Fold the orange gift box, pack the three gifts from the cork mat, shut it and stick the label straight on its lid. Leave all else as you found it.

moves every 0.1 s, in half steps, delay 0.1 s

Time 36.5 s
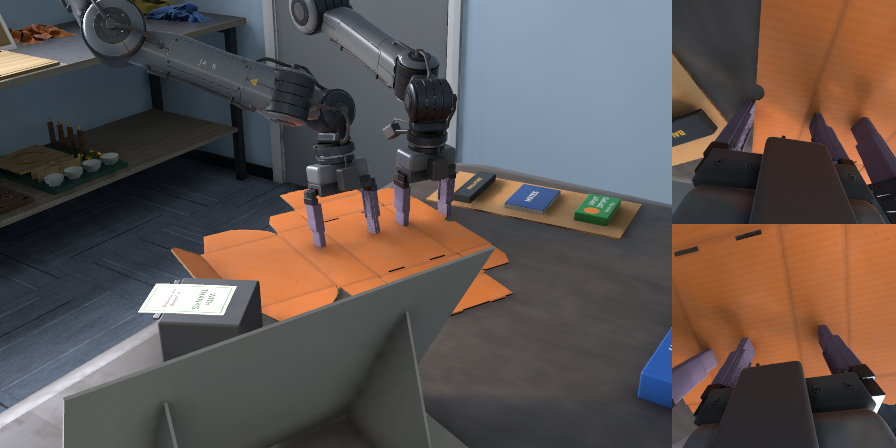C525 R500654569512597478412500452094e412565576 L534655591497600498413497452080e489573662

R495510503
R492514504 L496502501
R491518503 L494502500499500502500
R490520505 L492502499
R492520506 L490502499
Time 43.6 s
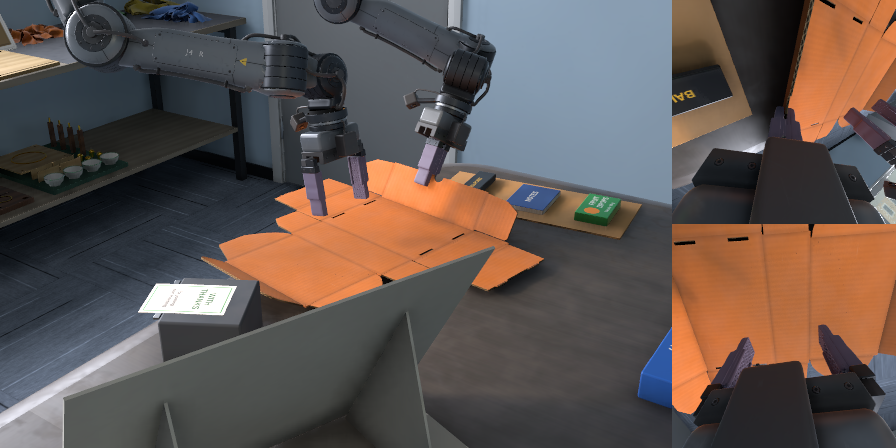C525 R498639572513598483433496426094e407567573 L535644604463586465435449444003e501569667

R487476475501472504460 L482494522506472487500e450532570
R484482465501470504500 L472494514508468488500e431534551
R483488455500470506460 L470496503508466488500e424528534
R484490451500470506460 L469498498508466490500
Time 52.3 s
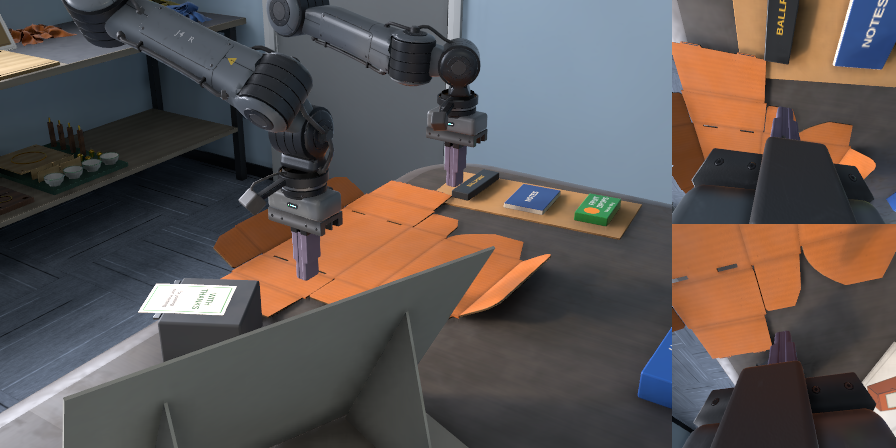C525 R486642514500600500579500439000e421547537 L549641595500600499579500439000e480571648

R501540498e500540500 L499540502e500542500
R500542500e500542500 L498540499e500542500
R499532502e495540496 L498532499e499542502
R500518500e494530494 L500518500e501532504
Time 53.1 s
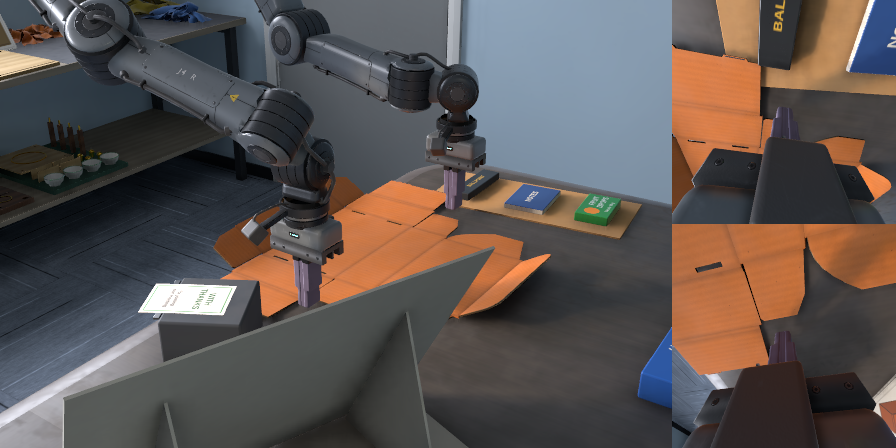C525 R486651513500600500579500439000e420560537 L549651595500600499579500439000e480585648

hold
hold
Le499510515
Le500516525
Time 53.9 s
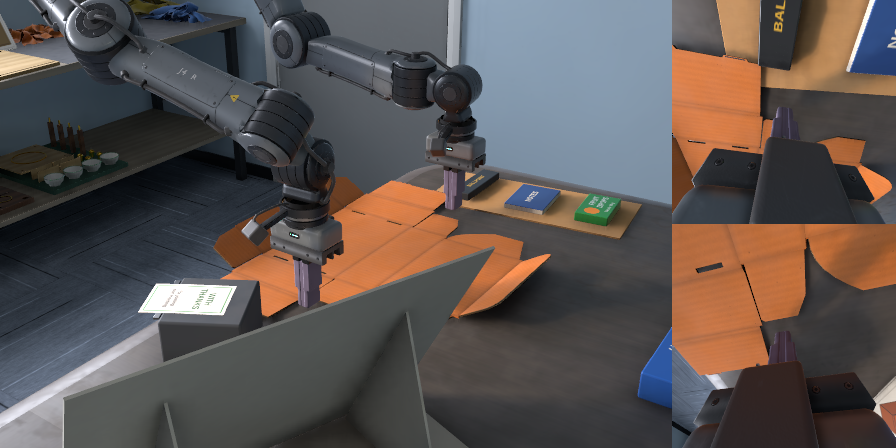C525 R486652513500600500579500439000e420560537 L549652595500600500579500439000e480587653

Le507502511
hold
R500500500 Le512498508
hold
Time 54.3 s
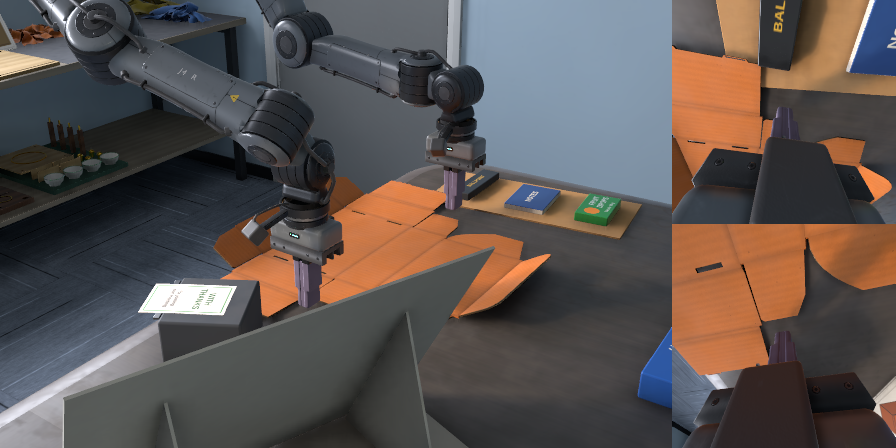C525 R486652513500600500579500439000e420560537 L548652595500600500579500439000e481588655

Le517492506
Le523488506
Le526486504
R501504503 L500504500
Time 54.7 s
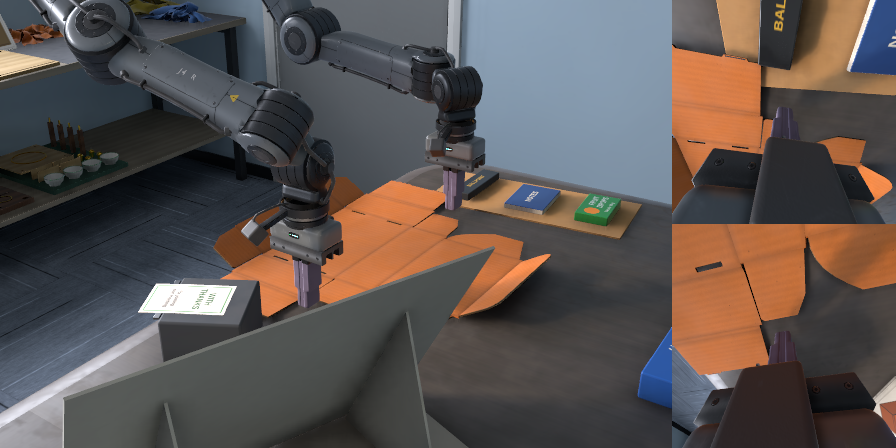C525 R486652513500600500579500439000e420560537 L548652595500600500579499439000e485586657

R503514503500498500500 L498514499e515492501
R504522506 L496522499502498501500
R504520506 L500520500
R503512503 L499514497
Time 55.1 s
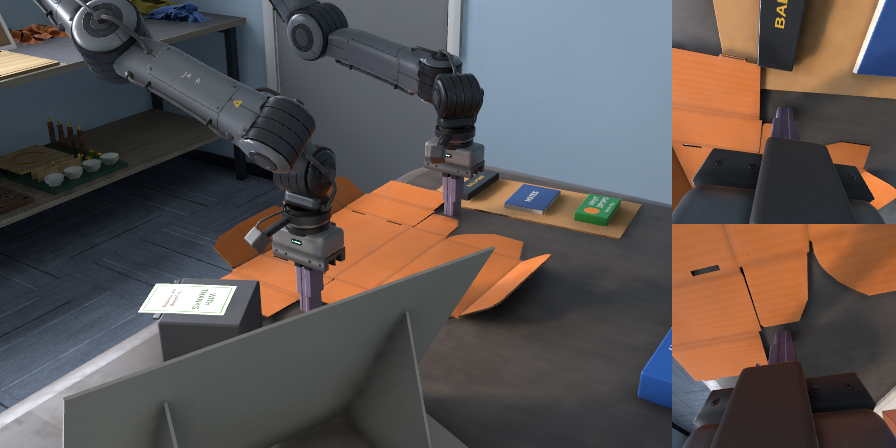C525 R487655514500600500580500440000e421560538 L548655595500600501580500440000e488584657

R503506505 L496506494
R506506508 L493506489
R508506513 L490506486
R512506516 L487506487
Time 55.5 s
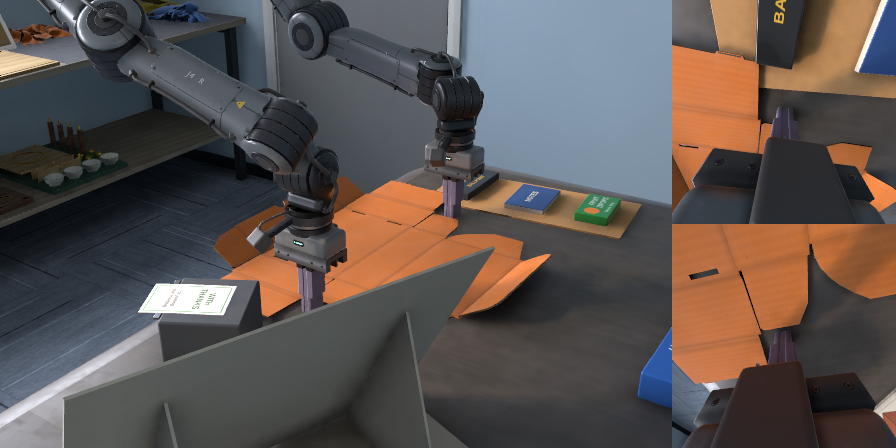C525 R487655515499600500579500439000e423560540 L548655594500600501580500440000e489583657

R511506518 L490506492
R509506518 L490506492
hold
R511504518 L490504492
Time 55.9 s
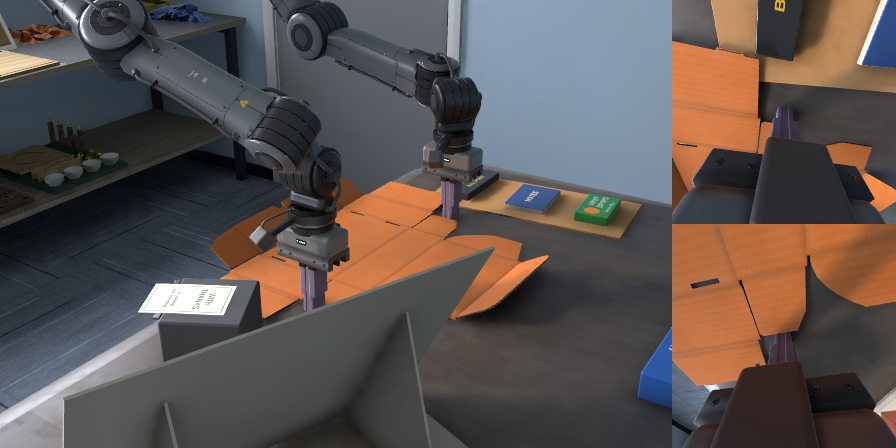C525 R488655515499600499579500439000e423560540 L547655593501600501580500440000e488583656

R511500518 L492500493
R511492518 L492492493
R511484518 L490484491
R512476516 L490478486
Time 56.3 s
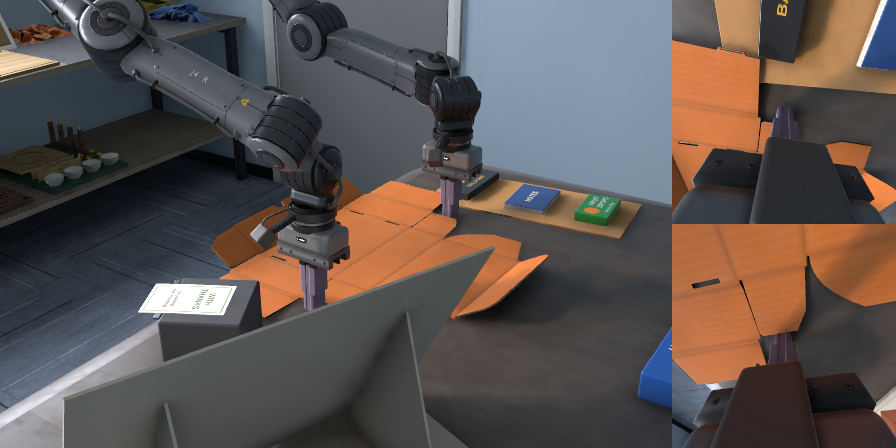C525 R488654516498600499579500439000e423560540 L547654594501600502580501440000e488584656

R515472518 L487472481
R519470519502498492500 L486470479492502499500
R520470523495498484500 L484472478484502491500
R519472527491498476500 L480476479480500485500
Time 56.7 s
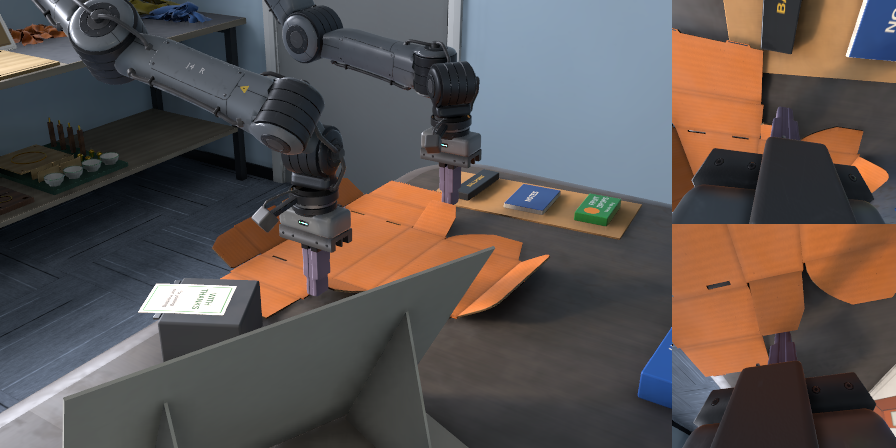C525 R490648517502600497580497440000e421560538 L546648591503600499580497440000e486585656

R512476529495498471500 L477480480475502486500
R514478528500498468500 L478480478471504491500
R522480530506496468500 L478478470469504498500
R527482532514494471500 L476482465469506505500
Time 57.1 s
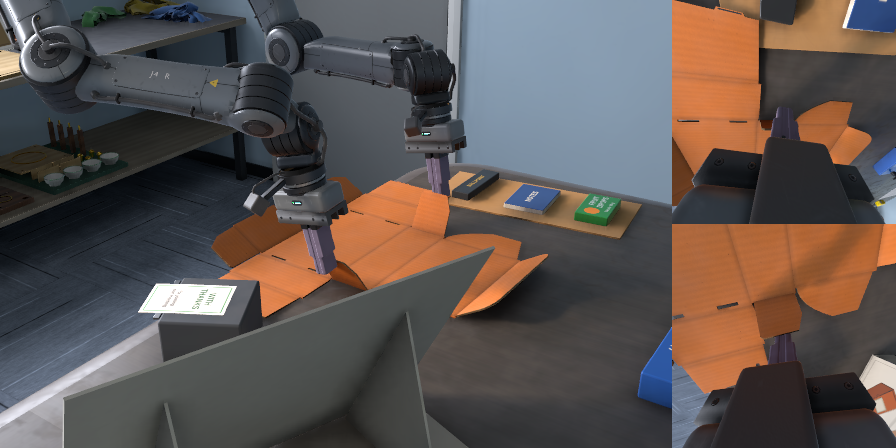C525 R493643523523597494578478441000e405568532 L541643586512597479577478441000e477592661

R531490535518492476500 L475490460472508510500e473502479
R533498540521492480500 L471500459474508515500e488494473
R534508543523492482500 L471510459478506516500e492492474
R529520539519492485500 L471518461483506513500
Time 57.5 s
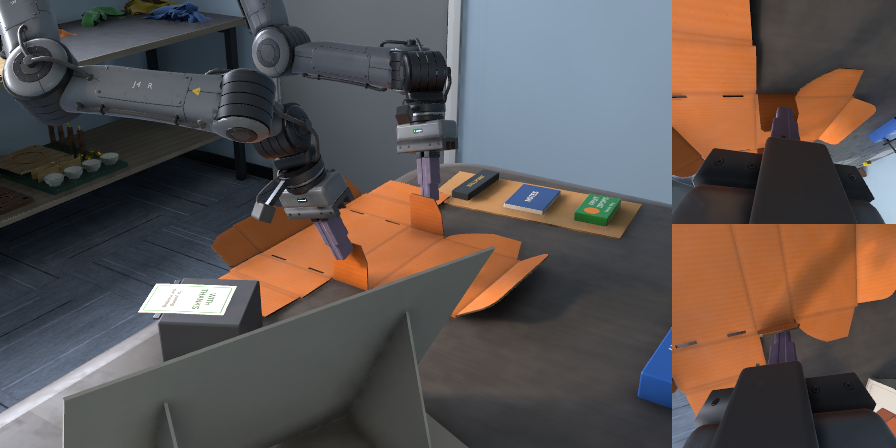C525 R500641532540591509577473442000e399572531 L535641577502591459577472442000e471593657

R525526533512496489500 L472526464488506511500
R522528530508498494500 L478528470492502506500
R519528527 L483528475
R517526520 L485526481
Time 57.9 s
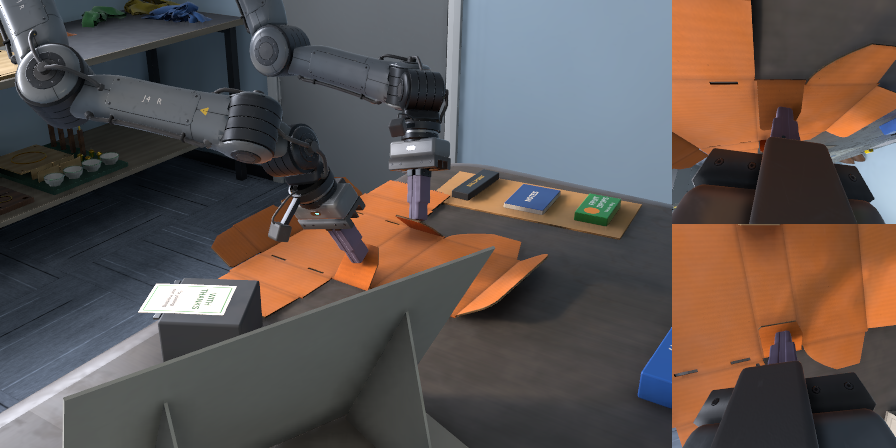C525 R506647539545587519577473442000e401575535 L530647570495587451577472442000e470592654

R515526518 L487524483
R512522514 L488522486
R507512511 L492514491
L497506497499500502500
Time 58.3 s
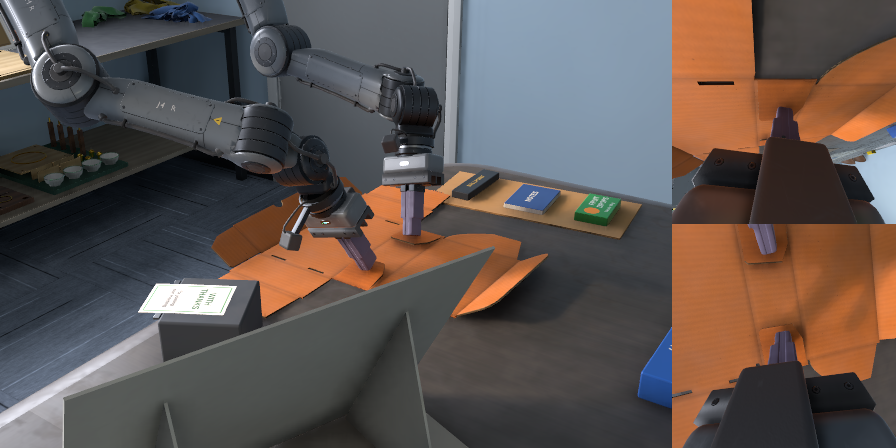C525 R509652542545587519577473442000e405576539 L527651566495587451577472442000e470592655

hold
R499500502500500500500 L498498499500500500500
R493486496494502504500 L503478509504498493500
R485468487491504510500 L510454522511496487500
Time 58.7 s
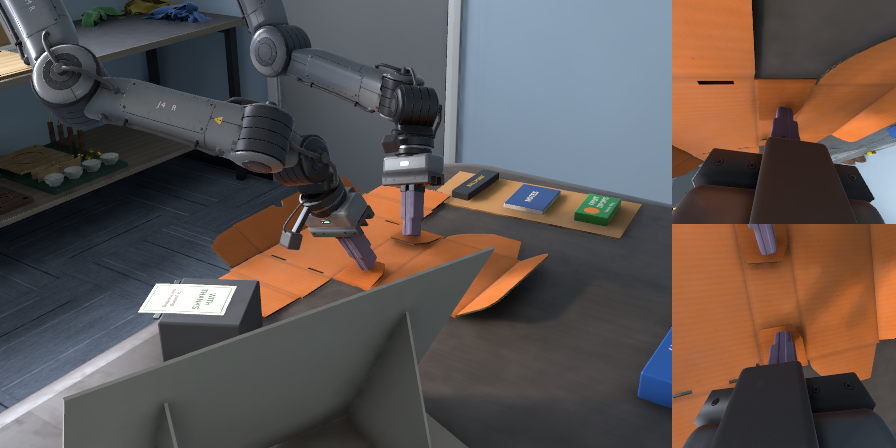C525 R509651542544588518577473442000e405576539 L527651567496588452577472442000e470592654

R480450479485506514500 L517434533514492482500
R475438473482506517500 L520422536516490478532
R475434475481506519500 L509432537515492480500
R476444477482506517500 L498452533511494485500
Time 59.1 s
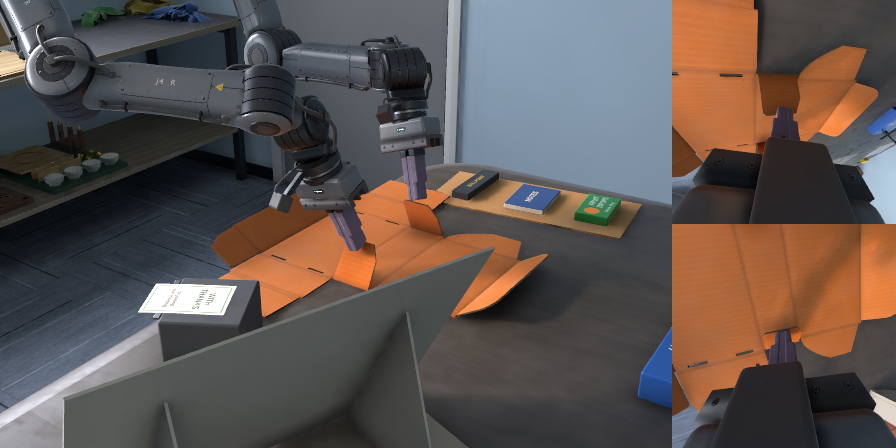C525 R504639537535594505577474442000e405573535 L531636574512592462576467444000e467595658

R485468487489504509500 L496478520505498491500
R493490496 L498494506e482506503
L500500500500500500500e474504496
Le478504495
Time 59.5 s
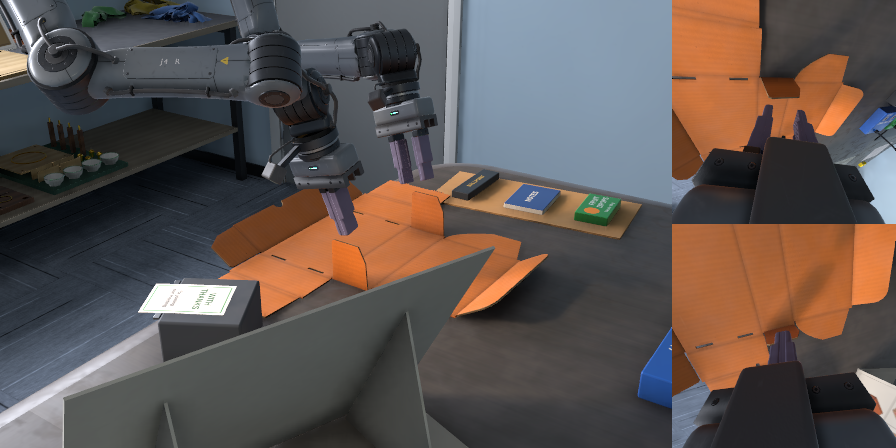C525 R501633535530595498577475442000e407569534 L530631577517592465574465443032e464597662

Le482502496
Le485502495
Le487500496
L500500500
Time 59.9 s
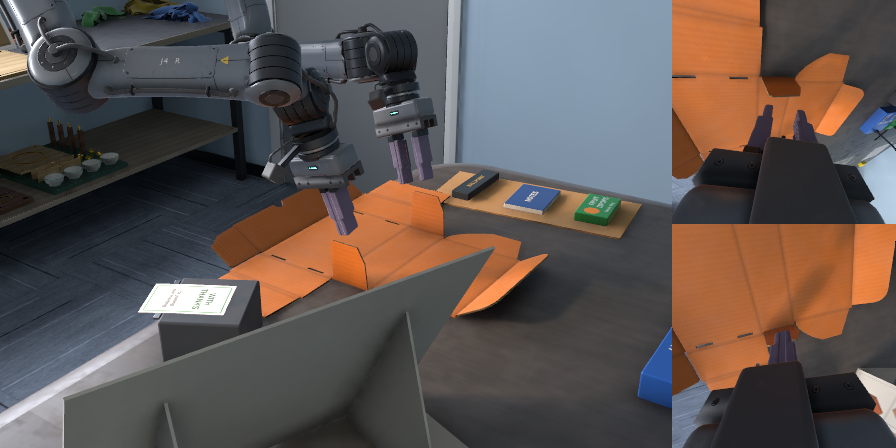C525 R501634535529596498577475442000e407569534 L530631577517592465575465444032e459598660

Le490500492
R500500500499500502540
R487492500499502504540 L477498513499498496500e475510517
R472482503496502505540e488492486 L448496536497498489500
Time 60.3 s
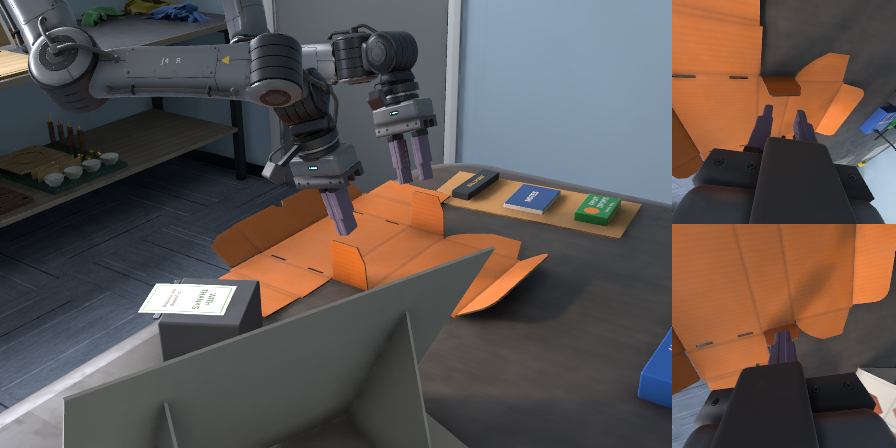C525 R500633535528596497577475442000e407569534 L530631577518592465575464444032e457598659

R449484515494502504540e471490474 L426500547496498486500
R436492528496500501540e454490466 L420502552496498486500
R431496532498500499540e447488464 L420500552494498485500
R426498533500500500528e447482464 L419500549494498487500
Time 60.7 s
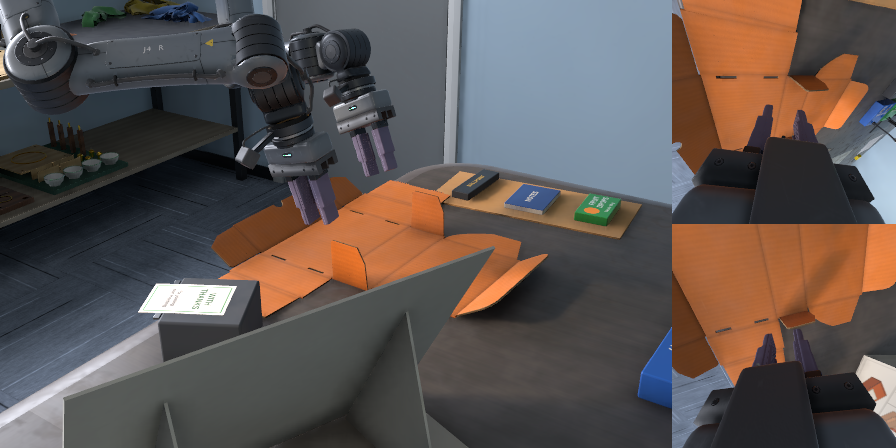C525 R489630539527596494577474442035e401567529 L514630588528588462571455446032e448603676

R426498535499500502500e450478465 L419500549494498487500
R428498535e458474467 L420500546494498485500
R432498535500500500500e460470468 L428504542494500487500e612464589
R433498533498500499500e463468471 L439510539494500487500e599464545
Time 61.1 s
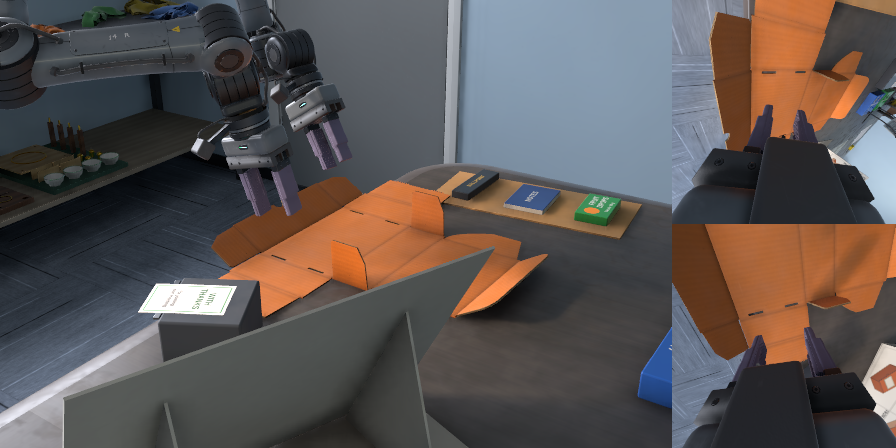C525 R472630547527596493577474442056e390563521 L495631599538583459566444450032e457602704

R429498532e468466475 L445518533490498484500e549480518
R424498532e470466476 L458528526484498478500e498494520
R428498533500500500500e477464480 L466532520481500473500e474500529
R440498531e485464482 L470534520481500473500e470500528
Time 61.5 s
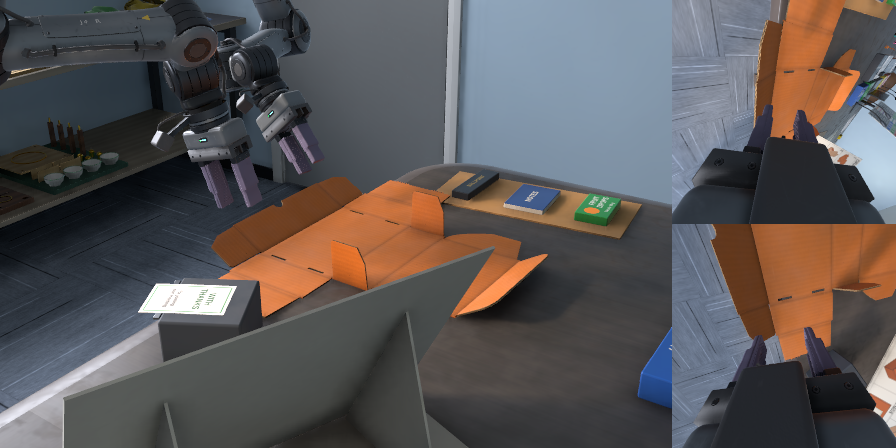C525 R456629554527596491577473442056e382555515 L484635606549572451558431457032e469596713

R455498521499500502500e494470487 L474532517481500475500e472500522
R468500513e498482493 L477530513482500477500e477500513
R480500508500500500500e495490496 L482520509488500484500
L492508504
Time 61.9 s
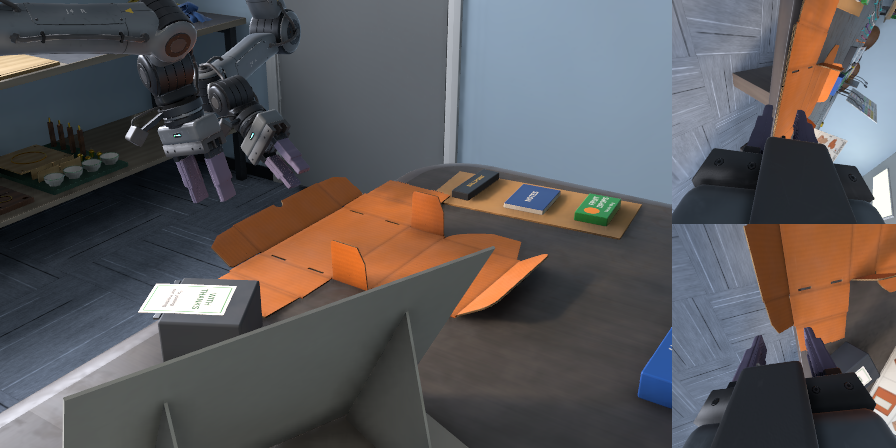C525 R447629559527596491577473442056e379549512 L478642610561555443544416467032e463596718

hold
hold
hold
hold
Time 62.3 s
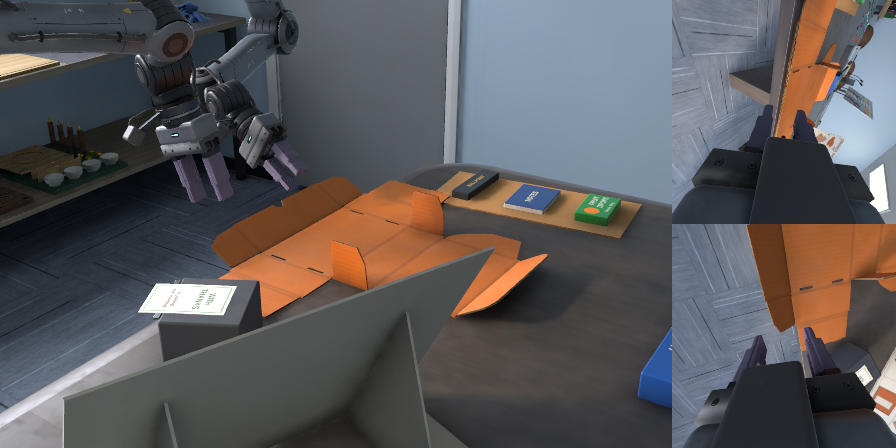C525 R447629559527596491577473442056e379549512 L478643610562553442542415468032e462597718

L509510490
L521518482
L526520479
L525520481
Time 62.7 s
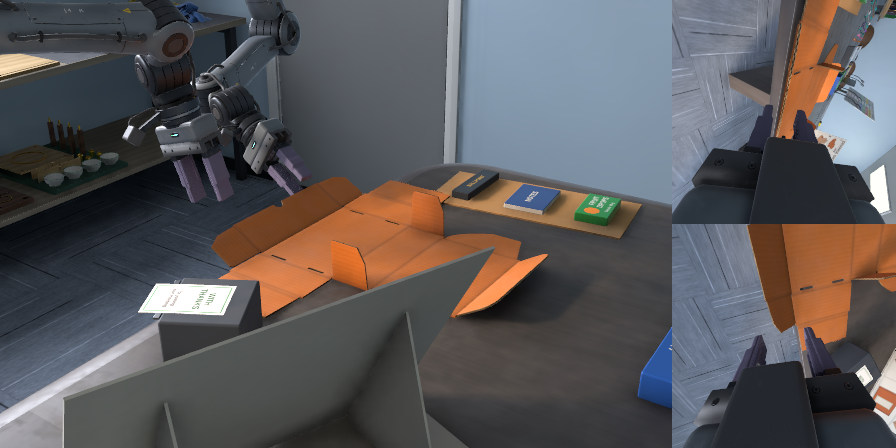C525 R447629559527596491577473442056e379549512 L482646607562553442542415468032e463597716

L523518482
L519516485
L511510493
hold
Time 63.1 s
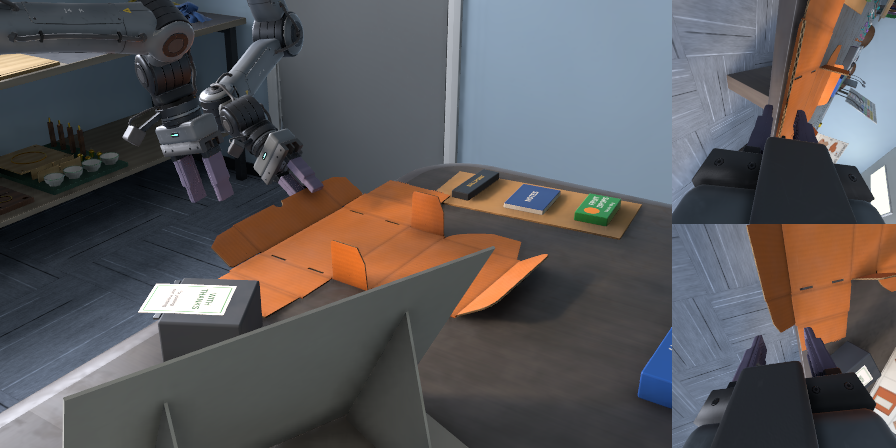C525 R446629559527596491577473442056e379549512 L486649604562553442542415468032e465597714

hold
L500500500500500500468
hold
hold
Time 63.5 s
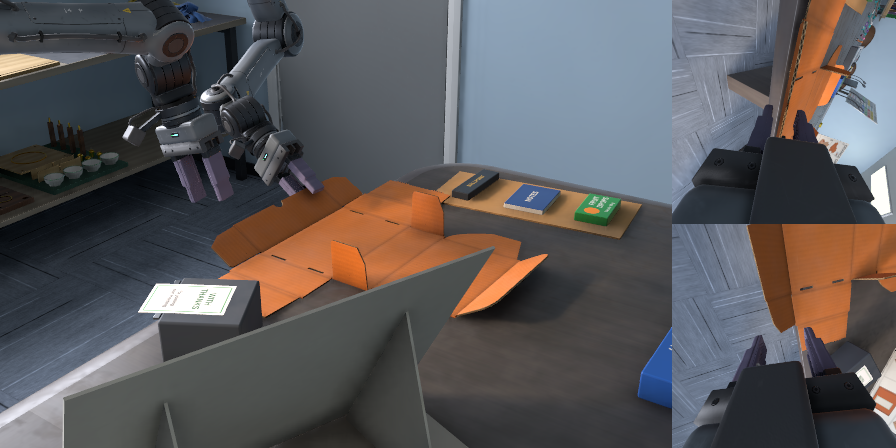C525 R446629559527596491577473442056e379549512 L486649604562553442542415468032e465597714

hold
hold
hold
L500498500501500503500
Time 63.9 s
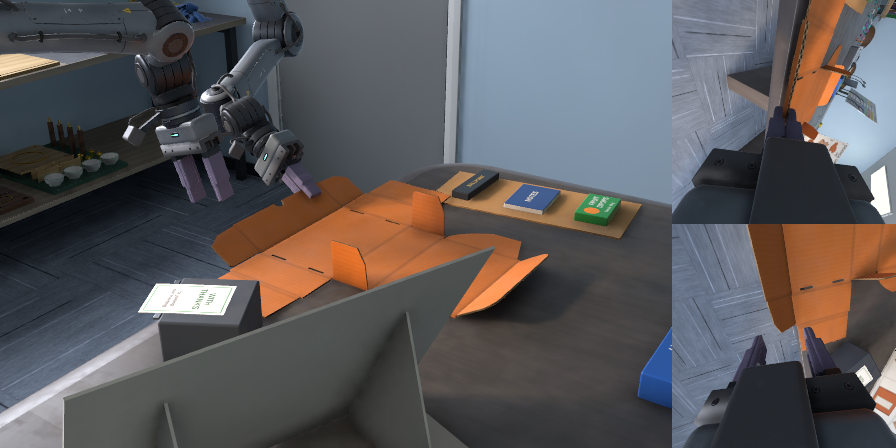C525 R446629559527596491577473442056e379549512 L486649604562553442542415468006e465597714

L503494497509500511500
L508490494518500523500e527494496
L511488493522500530500e533492494
L511488491522500530500
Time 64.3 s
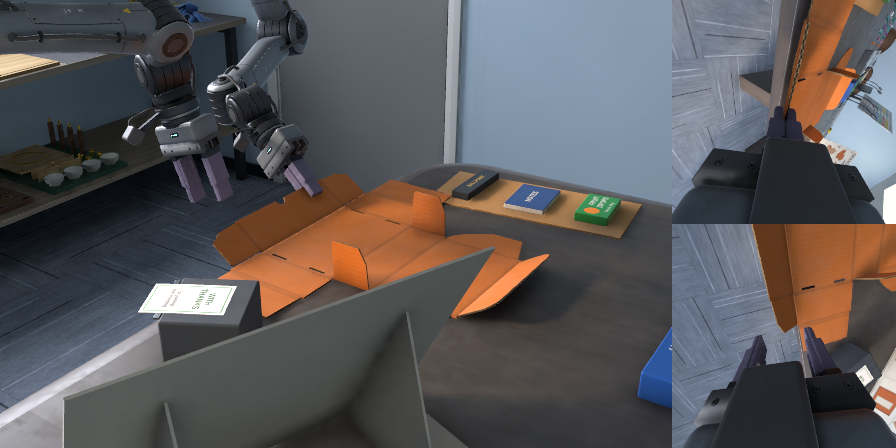C525 R446629559527596491577473442056e379549512 L487647603553568449554427459006e469596713

L507490492522502530500
L507490492522500530500
L509490492522500528500
L509492492522500528500
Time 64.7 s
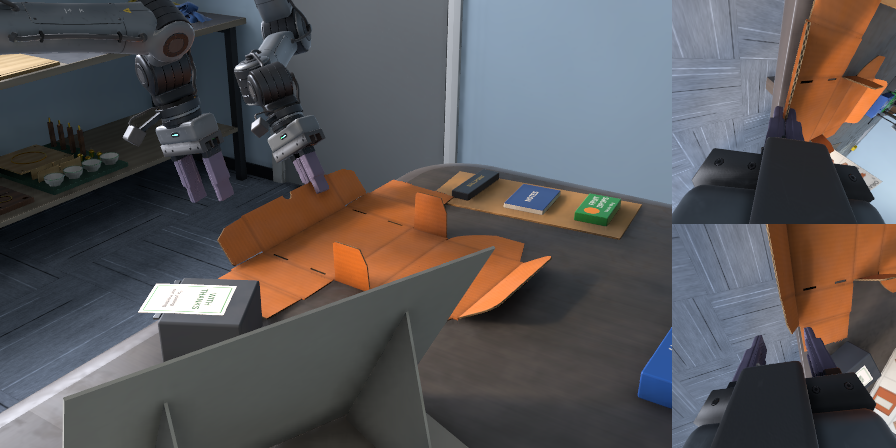C525 R447629559527596491577473442056e379549512 L489645601538583460567445449006e469597712

L509496492524500531500
R498502499 L511498493524500531500
R498512499 L513496494524500529500
R500524500498500499500 L513496492522500528500
